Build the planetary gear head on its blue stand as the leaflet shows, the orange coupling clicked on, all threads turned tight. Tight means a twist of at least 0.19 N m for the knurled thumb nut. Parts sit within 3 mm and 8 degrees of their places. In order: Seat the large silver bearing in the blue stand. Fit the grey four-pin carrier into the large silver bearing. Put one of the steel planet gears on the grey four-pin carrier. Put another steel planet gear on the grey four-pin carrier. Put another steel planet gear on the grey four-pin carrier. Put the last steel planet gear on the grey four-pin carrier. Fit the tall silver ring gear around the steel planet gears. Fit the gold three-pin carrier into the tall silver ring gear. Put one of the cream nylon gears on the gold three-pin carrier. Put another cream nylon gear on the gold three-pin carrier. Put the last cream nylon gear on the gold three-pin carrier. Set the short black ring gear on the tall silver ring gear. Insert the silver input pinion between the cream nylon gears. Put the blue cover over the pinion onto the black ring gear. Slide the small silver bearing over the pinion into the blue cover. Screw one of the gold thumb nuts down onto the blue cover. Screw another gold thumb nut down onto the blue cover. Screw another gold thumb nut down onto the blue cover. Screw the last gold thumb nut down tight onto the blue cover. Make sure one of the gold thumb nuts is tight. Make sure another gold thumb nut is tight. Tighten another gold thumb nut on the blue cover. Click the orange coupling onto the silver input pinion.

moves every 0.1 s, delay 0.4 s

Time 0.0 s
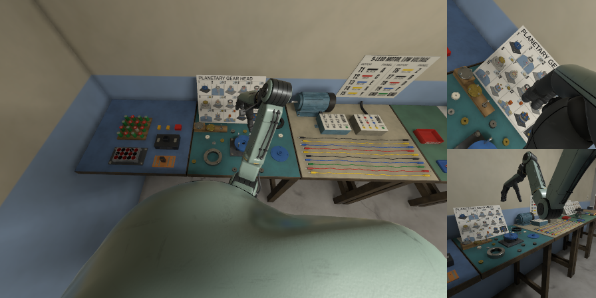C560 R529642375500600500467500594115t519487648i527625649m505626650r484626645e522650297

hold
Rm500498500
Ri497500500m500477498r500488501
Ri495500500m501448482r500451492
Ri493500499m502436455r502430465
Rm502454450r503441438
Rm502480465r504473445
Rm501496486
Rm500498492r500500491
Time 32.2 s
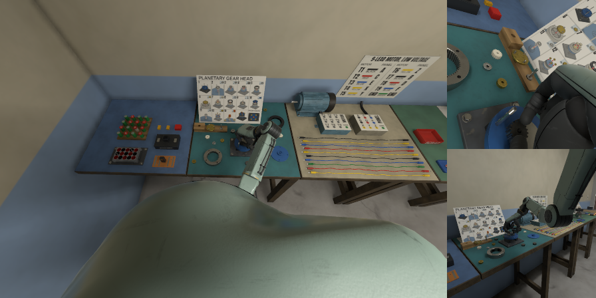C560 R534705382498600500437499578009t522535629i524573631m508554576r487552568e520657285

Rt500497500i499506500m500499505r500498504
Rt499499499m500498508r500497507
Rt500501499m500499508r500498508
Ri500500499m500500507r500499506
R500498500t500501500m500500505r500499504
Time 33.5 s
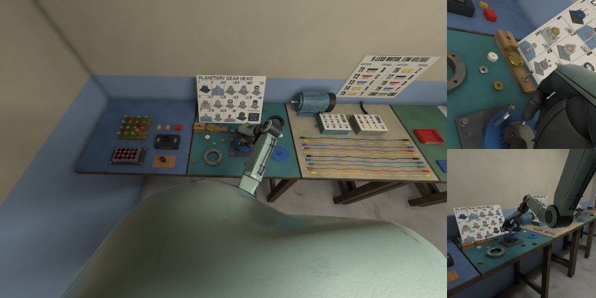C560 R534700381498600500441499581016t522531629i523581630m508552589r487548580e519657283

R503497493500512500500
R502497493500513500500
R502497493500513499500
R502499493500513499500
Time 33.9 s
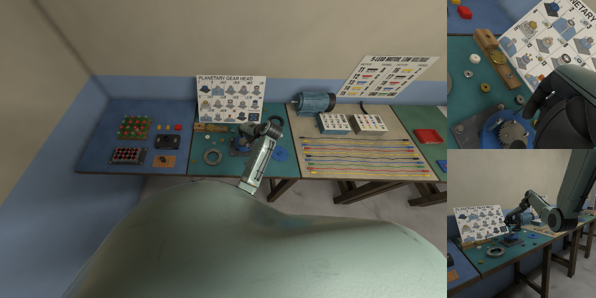C560 R535693378498600501458498591019t522529629i523583630m508552589r487549580e516660278

R502500493500514500500
R502500492500514500500
R502500492500514500500
R502501492500515499500
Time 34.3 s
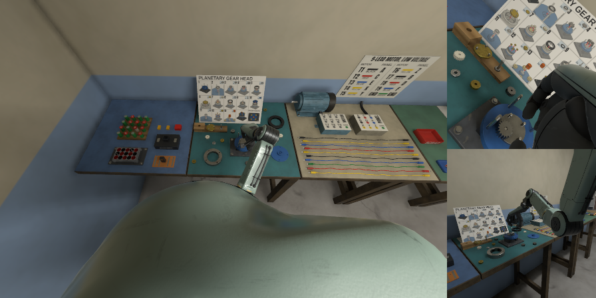C560 R536691374499600502480498598019t522529629i523583630m508552589r487549580e512662271

R502503491500516499500
R503503491501516499500
R503504490501517500500
R503505490500517500500
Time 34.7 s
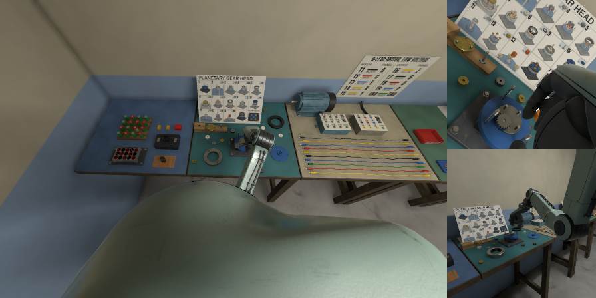C560 R537691371499600502502498600019t522529629i523583630m508552589r487549580e509664265

R503507491500518499500
R503508491500518499500
R503509490500518500500
R503511490500518500500
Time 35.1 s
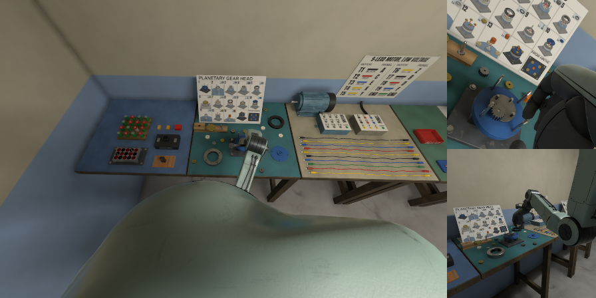C560 R539693366500600503528498596019t522529629i523583630m508552589r487549580e505665258

R503514490500518499500
R503516490500517499500
R503521490500517499500
R502526492500516499500
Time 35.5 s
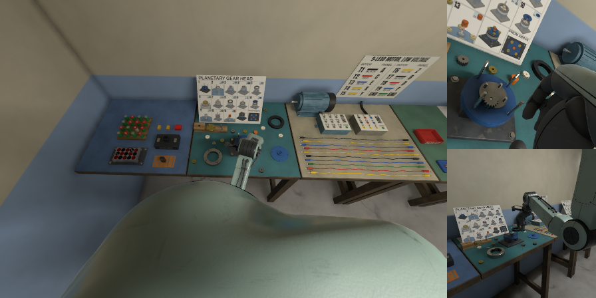C560 R540696363501600503550497586019t522529629i523583630m508552589r487549580e503666255

R501525495500511500500
R501519497500505500500
R501510499
R500503499
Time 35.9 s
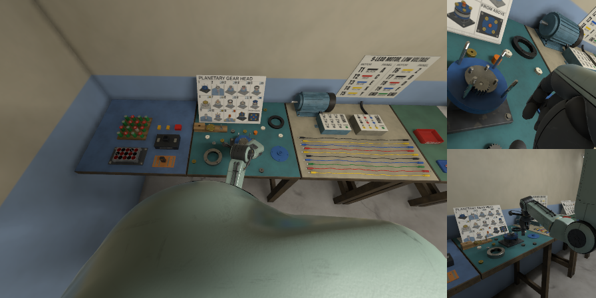C560 R542705358503600502574496567019t522529629i523583630m508552589r487549580e501666250

hold
R499500500
R500501500
R500506500
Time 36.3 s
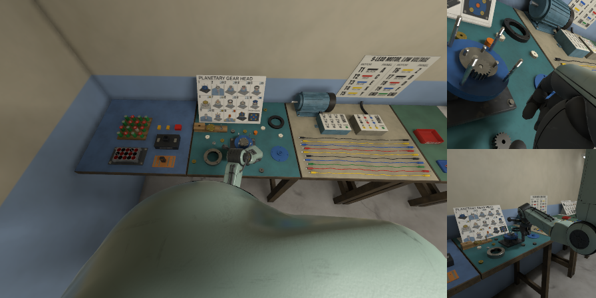C560 R542712357503600502579496562019t522529629i523583630m508552589r487549580e501666250

R500512500
R500518501
R499522500
R499518500
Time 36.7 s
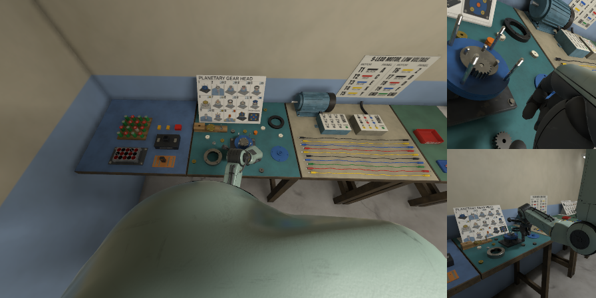C560 R542712357503600502579496562019t522529629i523583630m508552589r487549580e501666249

R500512500t500502500i500498500
R500506500t500505500i500495500
R500503500
Ri500495500
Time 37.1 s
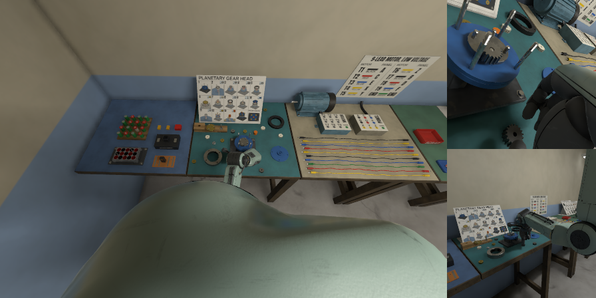C560 R542721357503600502579497562019t522529629i523583630m508552589r487549580e501666249

Ri501495500
Rt500501500i501495500
Rt500502500i501495500
Rt500503500i499500500
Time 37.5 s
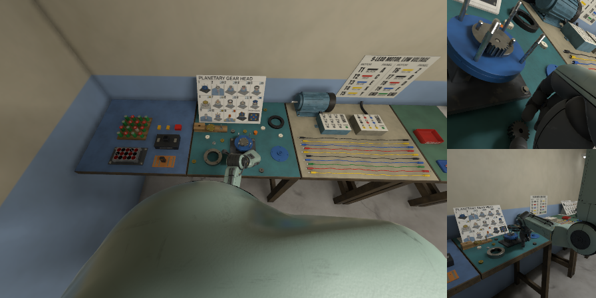C560 R542723357503600502578496562013t522533629i523579630m508552589r487549580e501666249

Rt500499500i500499500
Rt500503498i500496498m500500499r500500499
Rt500506497i501492496m500500496r500500496
Rt501509496i502491495
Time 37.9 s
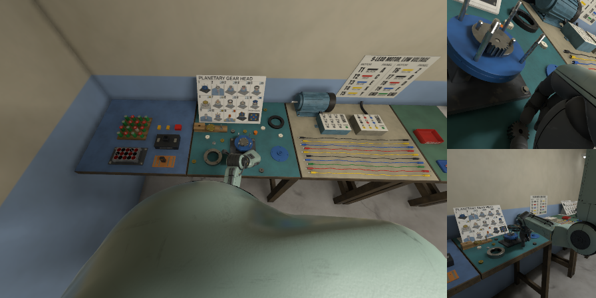C560 R542723357503600502579496562009t522535629i524574631m508552589r487549580e501666249

Rm500500496r500500496
R500499500t501510496i502490495m500500496r500500497
R500493500m500500496r500500497
R500485501m500500496r500500497
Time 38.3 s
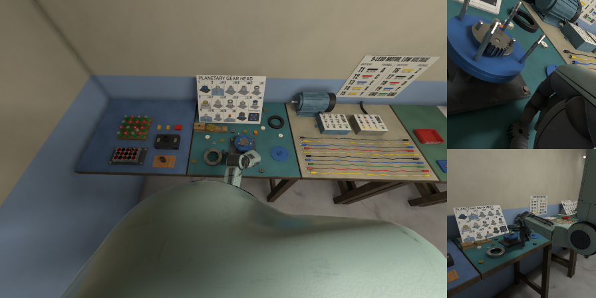C560 R542723357503600502579496562009t522535629i524574631m508552586r487549577e501666249

R500472502m500500496r500501497
R499460504
R496455510m500500497r500501497
R494455518
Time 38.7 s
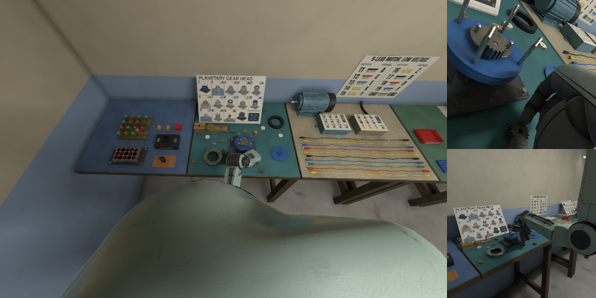C560 R542721357503600502579496562009t523535629i524574631m508552582r487549573e501666249

R492460527m500501498r500501497
R489466535499499500500
R487477541499498500500
R486488543
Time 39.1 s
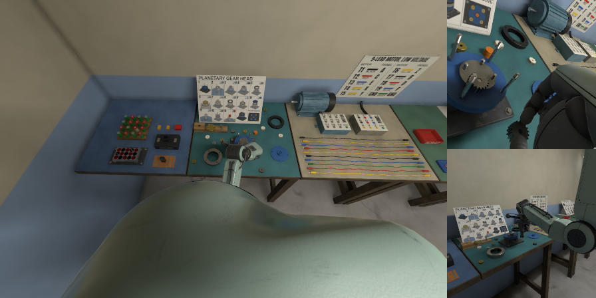C560 R540702361503600503578496562009t523535629i524574631m508552577r487550569e502666255

R487501539500499501500
R489512532501499501500
R494516519501499500500
R498514508
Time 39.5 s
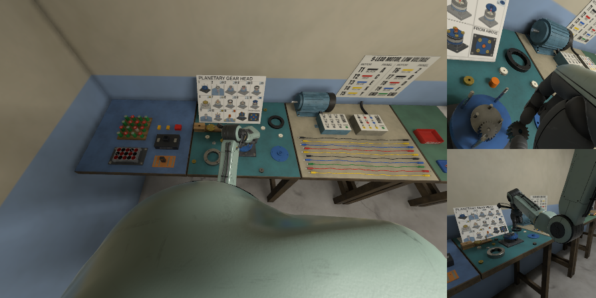C560 R535691378503600502577496563009t523535629i524574631m508553576r487551567e504662273

R499508502
hold
R500501499
hold
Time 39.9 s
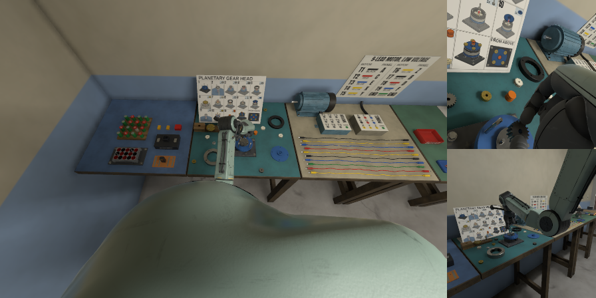C560 R532697388503600501577497564009t523535629i524574631m508553576r487551567e503660280

hold
hold
R499503500499500501500
R499507500
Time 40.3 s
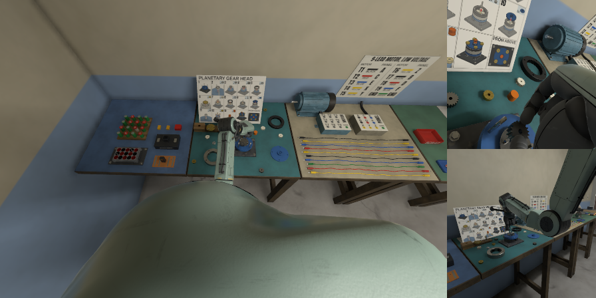C560 R532698388503600502577496564009t523535629i524574631m508553576r487551567e503660280

R500509500499500501500
R500509499
R500507500
R500505500
R500504500
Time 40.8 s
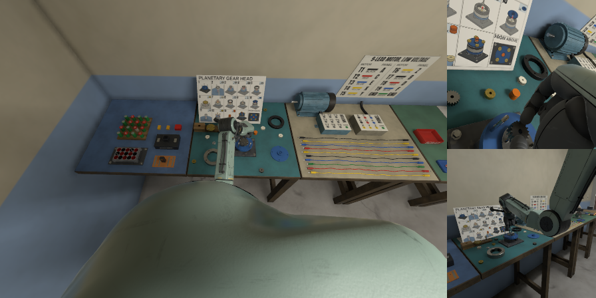C560 R532699388502600501577498564009t523535629i524574631m508553576r487551567e503660280

R500504499
hold
R500501500
hold
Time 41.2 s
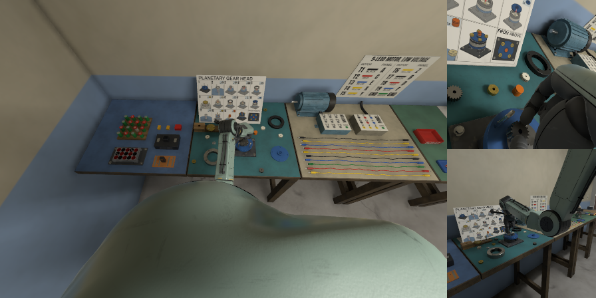C560 R532703388501600501577499564009t523535629i524574631m508553576r487551567e503660280

hold
R500503500t500508496i501492497r500501500
R500506500t500503499i500497499
Rt500499500i500501500r500499500
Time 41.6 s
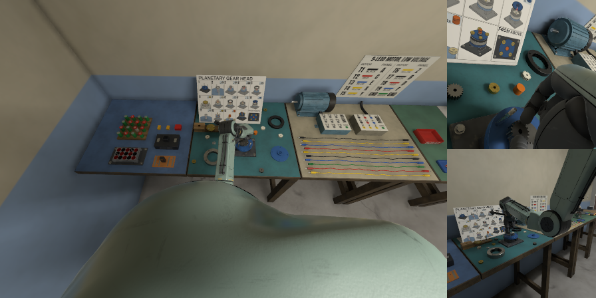C560 R532704387501600501577499564009t523535629i524574631m508553576r487551567e503660280

R500501500r500499500
Rt500498500
Rt500497500i499505500m500499504r500499503
Rm500500507r500499506
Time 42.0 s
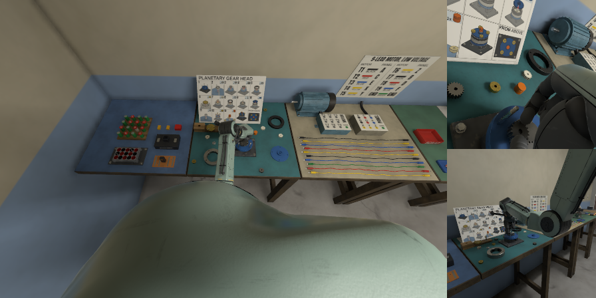C560 R532706388501600501577499564009t523535629i524574631m508553576r487552567e503661279

Rt500500499m500500507r500499506
Rt500501500m500500507r500499507
Rm500499506r500499506
R500499500m500500505r500499505
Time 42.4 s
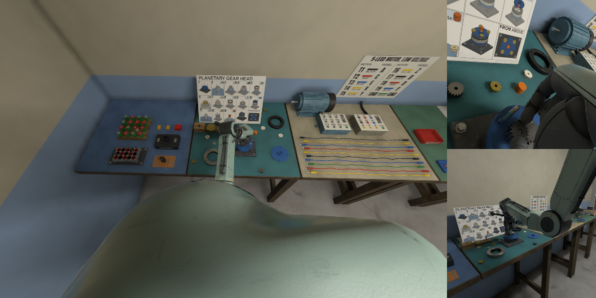C560 R532706388501600501577498564012t522533629i524576631m508553577r487550568e503661279

R500491500r500500503
R500482499t500499500i500502500
R505473494500497500500t500496500i500504500
R511468486500494500500
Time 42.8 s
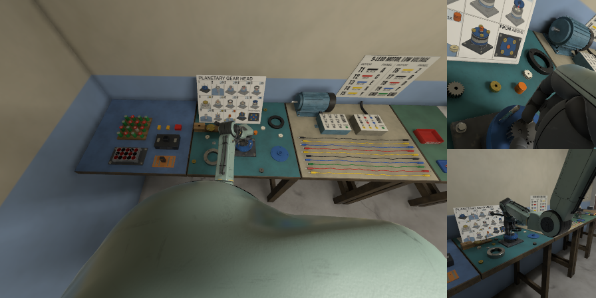C560 R532706388501600501577499564014t522533629i523579631m508552587r487548577e503661279

R520474475500489500500
R527486466500484500500
R531498461500482500500
R532507460500482500500
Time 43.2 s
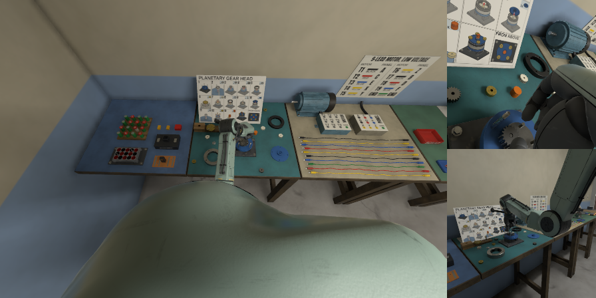C560 R533699386501600501576498565016t522532629i523581631m508553589r487548580e504661279

R531515461500482500500
R529519465501484499500
R520519475500489499500
R511516486500494500500
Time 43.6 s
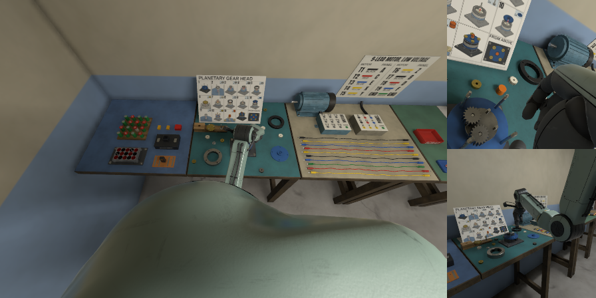C560 R543691373501600502559498580019t522529629i523583631m508553589r487548580e506664267

R505509495500497500500
hold
hold
R499500500
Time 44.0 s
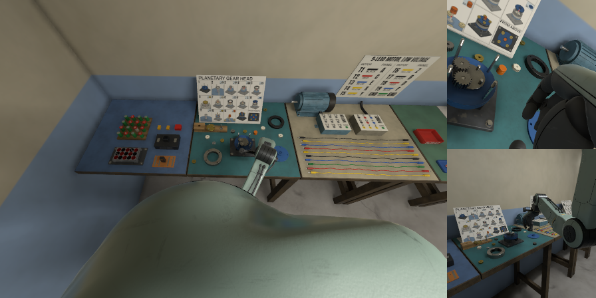C560 R555699358501600503538497592019t522529629i523583631m508553589r487548580e505666255

hold
R500505500e500505500
R500513500e500513500
R500521500e500519499
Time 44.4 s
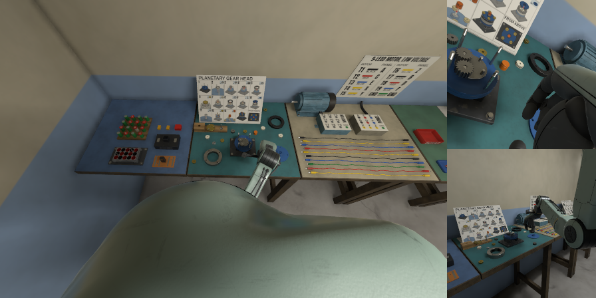C560 R556701357501600503537497593019t522529629i523583631m508553589r487548580e505666254

R500524500e499521499
R500524500e499521499
R500521500e500520500
R500515500e500520501
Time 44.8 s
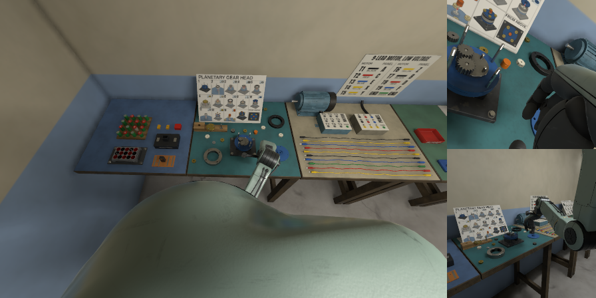C560 R556701357501600503537497593019t522529629i523583631m508553589r487548580e505667254

R500506500e501513501
hold
hold
hold
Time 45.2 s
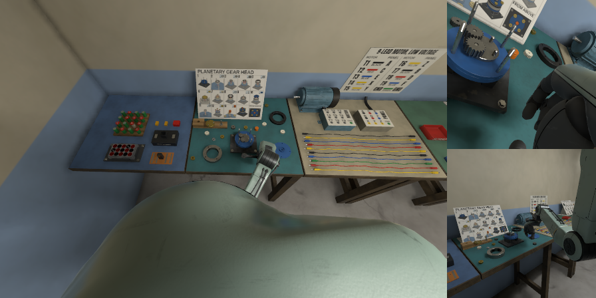C560 R556702357501600503537497593019t522529629i523583631m508553589r487548580e505667254

hold
R502499495500498500500
R505497489500496500500
R509494482500492500500
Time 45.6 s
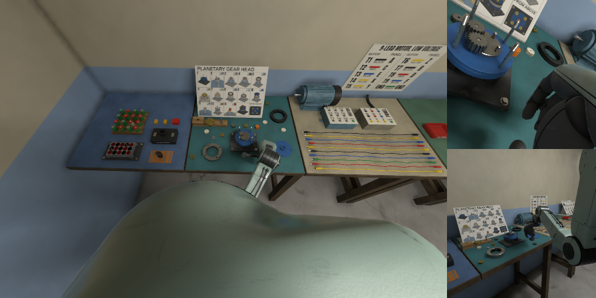C560 R556701357501600503537497593019t522529629i523583631m508553589r487548580e505666254

R511492477500490500500
R509493480500492500500
R506495487500494500500
R503498494
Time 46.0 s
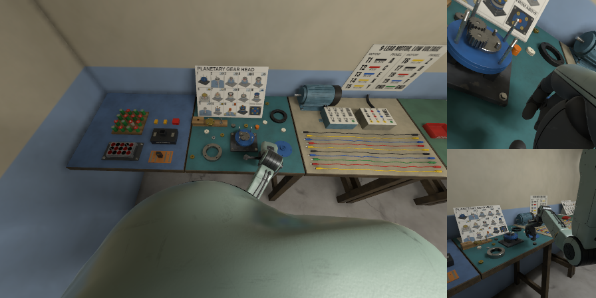C560 R558699352501600503530497595019t522529629i523583631m508553589r487548580e505666253

R501500499499499500500
hold
R500500500
R500501500
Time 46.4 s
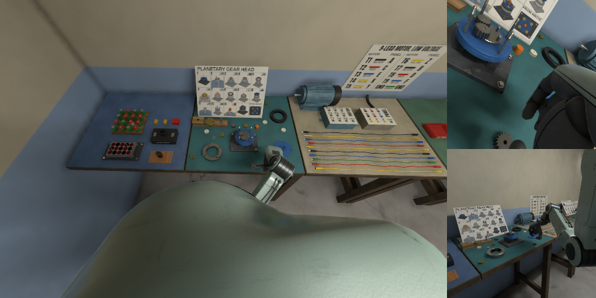C560 R561697346501600504521496598019t522529629i523583631m508553589r487548580e505666251

R500505500
R500511500
R500519500
R500522500
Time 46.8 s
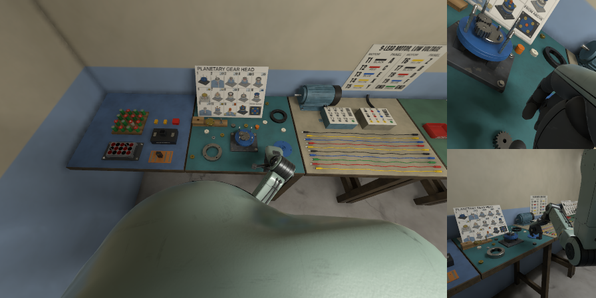C560 R561697346501600503521497598019t522529629i523583631m508553589r487548580e505666252

R500519500
R500512500t500502500i500498500
R500506500t500505500i500495500
R500503500i500495500
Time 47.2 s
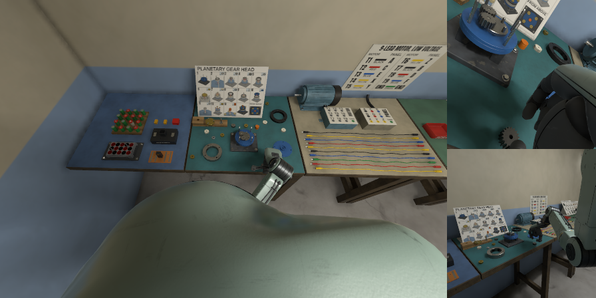C560 R561703346500600503521497598019t522529629i523583631m508553589r487548580e505666251

Ri501495500
Rt500502500i501495500
Ri501495500
Rt500502500i501495500
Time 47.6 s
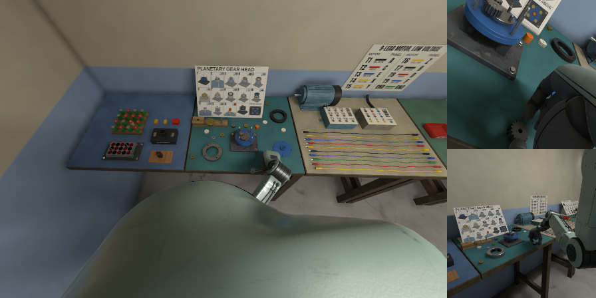C560 R561708346501600503521497598015t522532629i523580631m508553589r487548580e504666250

Rt500503500i501495500
Rt500499499i500499499
Rt500503498i500496497m500500499r500500499
Rt501507496i501492495m500500496r500500496
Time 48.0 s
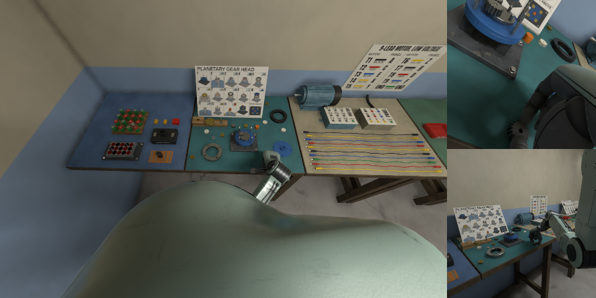C560 R561708346501600503521497598009t522535629i524574631m508553589r487548580e504666250

Rt501510496i502491495
Rm500500496r500500496
R500499500m500500496r500500497
R500492500m500500496r500500497
R500483501m500500496r500500497
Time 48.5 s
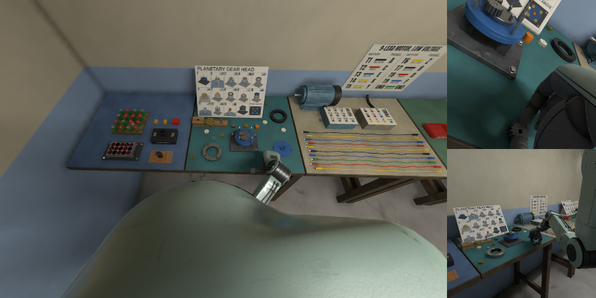C560 R561708346501600503521497598009t523535629i524573631m508553587r487548577e504666250

R497470506500497500500m500500496r500501497
R494459511500493500500
R491458518500488500500m500500497r500501497
R488463525500484500500
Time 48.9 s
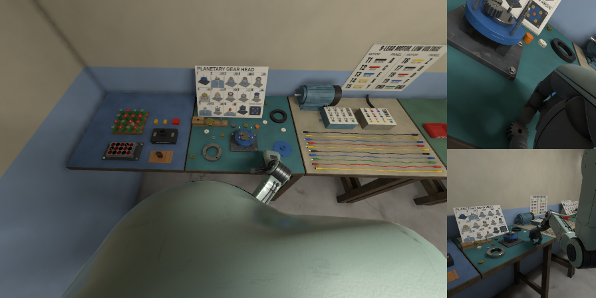C560 R561706346501600503521497598008t523535629i525573631m508553582r487548573e504666250

R486470527499482501500m500501498r500501498
R486476528499482501500
R486482528500482501500r500502499
R486486527500482501500
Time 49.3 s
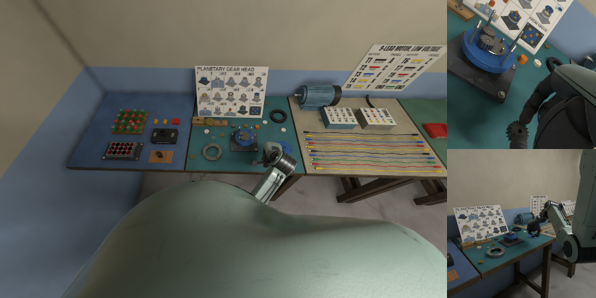C560 R559691351501600504511496599008t523536629i525573631m508553578r487550570e509665256

R486489527500482501500
R486491527501482500500
R486494527501482500500
R486497527500482501500
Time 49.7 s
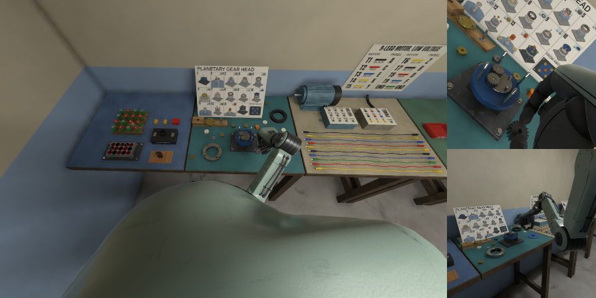C560 R552680364500600503480497598009t523536629i525573631m508554576r487551568e519661273

R486499527500482501500
R487502527501483500500
R487506525501484500500
R488510522500486501500
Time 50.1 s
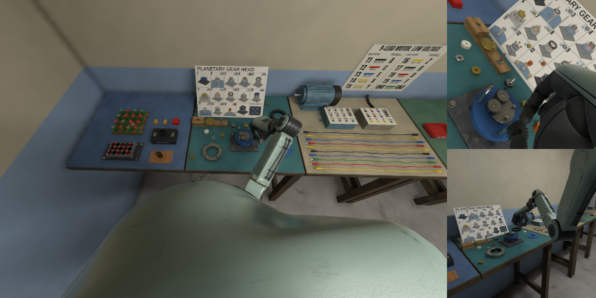C560 R546677376499600503454497589009t523536629i525573631m508554576r487552568e525655286

R492512515500490500500
R496513508501495500500
R499508503501498500500
hold
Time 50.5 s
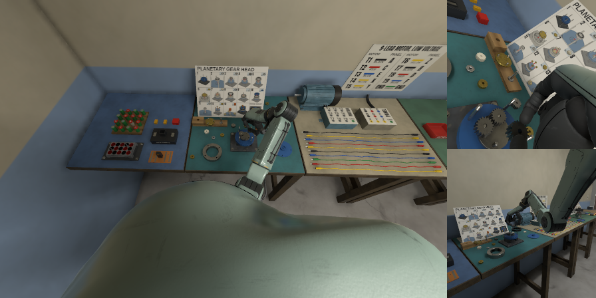C560 R541678387498600502435497576009t523536629i525573631m508554576r487552568e527650294

hold
hold
R500504500499500499500
R500508501498500497500
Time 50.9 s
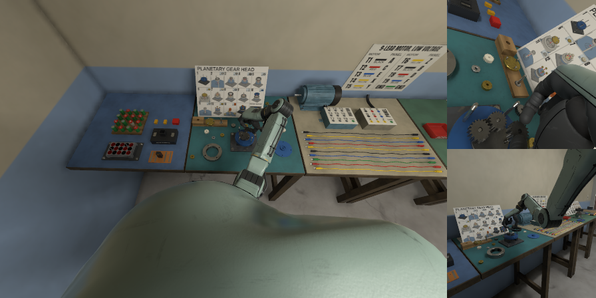C560 R539683391498600502427497568009t523536629i525573631m508554576r487552568e528647299

R500509501
R500508500
R500507500
R500505500
